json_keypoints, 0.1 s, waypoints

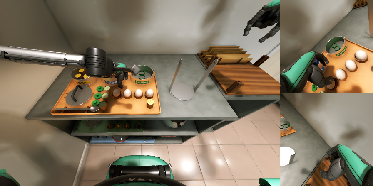R 556 -446 1100, 0 0 -100, 97 26 0, 29, tips 15 16 124, 15 77 125, 6 43 74, -10 40 66, -22 39 59. L 489 83 912, 8 -1 -100, -98 16 -8, 44, tips 15 -17 124, 24 -76 125, 6 -77 125, -10 -40 66, -21 -39 60. Base. Head 0 42. Camera 156 0 1246, 62 0 -79, 0 -100 0
{"right": {"points": [556.5, -446.1, 1219.7, 532.6, -452.9, 1099.7, 580.1, -440.0, 1099.6], "thumb": [14.8, 16.1, 124.2], "index": [15.1, 77.3, 125.2], "middle": [6.0, 43.4, 74.4], "ring": [-10.0, 39.9, 66.0], "little": [-21.7, 39.1, 59.5]}, "left": {"points": [478.9, 83.9, 1031.9, 457.1, 88.5, 909.7, 520.1, 78.1, 914.9], "thumb": [15.2, -17.4, 124.3], "index": [23.9, -76.5, 125.2], "middle": [6.5, -76.6, 125.0], "ring": [-9.6, -40.0, 65.7], "little": [-21.0, -38.9, 59.6]}, "base": [0.0, 0.0, 0.000], "head": [-0.001, 0.732]}

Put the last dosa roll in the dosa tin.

{"right": {"points": [557.9, -448.1, 1218.5, 533.3, -453.2, 1098.6, 580.9, -440.3, 1098.5], "thumb": [14.6, 16.1, 124.4], "index": [14.9, 77.5, 125.2], "middle": [5.9, 43.4, 74.7], "ring": [-10.1, 40.1, 64.5], "little": [-21.1, 39.1, 58.9]}, "left": {"points": [462.2, 52.8, 1031.7, 439.9, 55.7, 909.6, 503.5, 49.9, 914.6], "thumb": [15.4, -17.4, 124.3], "index": [23.9, -76.6, 125.2], "middle": [6.4, -76.6, 125.0], "ring": [-9.7, -40.1, 65.7], "little": [-21.0, -39.1, 60.0]}, "base": [0.3, -0.6, -0.001], "head": [-0.010, 0.726]}
